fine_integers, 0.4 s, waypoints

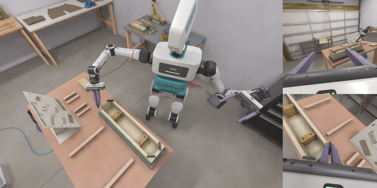R 469 -487 169, 55 20 -81, 35 -94 0, 10. L 352 373 341, 67 -74 -7, -74 -68 1, 128. Base. Camera 857 22 1015, -55 -21 -81, -32 95 -2
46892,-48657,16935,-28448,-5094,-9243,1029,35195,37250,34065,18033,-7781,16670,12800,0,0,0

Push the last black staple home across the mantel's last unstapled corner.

47172,-46614,16124,-28429,-5103,-9250,21,35186,37256,34065,18050,-7778,16672,12800,19,5,6
